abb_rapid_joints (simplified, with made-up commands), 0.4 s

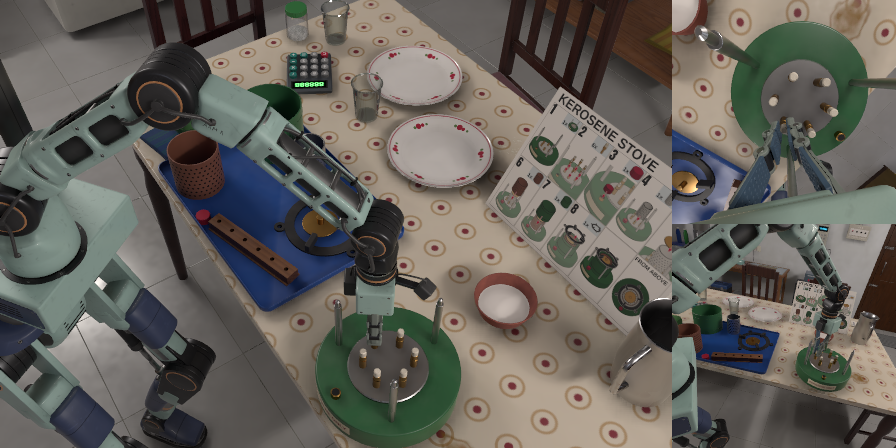R joints -21 49 -13 83 13 49 -14, 593 127 875, 0 1 -100, 31 -95 0, 11. Torso joints 370. Base. Camera 803 -515 1958, -26 60 -76, 93 38 -2
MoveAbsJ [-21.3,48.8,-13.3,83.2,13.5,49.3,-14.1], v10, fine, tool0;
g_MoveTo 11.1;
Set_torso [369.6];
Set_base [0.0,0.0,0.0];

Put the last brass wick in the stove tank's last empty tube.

MoveAbsJ [-21.3,48.7,-13.3,83.3,13.4,49.3,-14.1], v10, fine, tool0;
g_MoveTo 22.3;
Set_base [-0.1,0.2,0.0];
